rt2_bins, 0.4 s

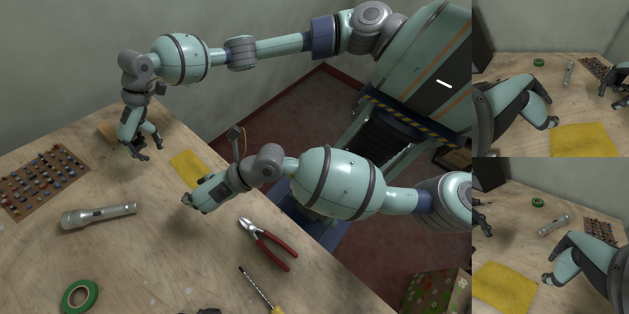R 644 -440 80, -22 30 -93, 97 0 -23, 17, tips 15 24 124, 15 69 125, 6 44 74, -10 40 66. L 634 -275 86, -5 -60 -80, -99 -8 12, 17, tips 15 -24 124, 15 -70 125, 6 -44 74, -10 -40 66. Camera 761 -71 583, -45 -33 -83, -69 71 9

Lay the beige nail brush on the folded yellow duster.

0 144 62 136 76 111 144 190 128 123 128 128 132 128 128 128 128 128 128 128 107 178 170 160 121 119 208 128 128 128 128 128 128 128 128 128 128 128 128
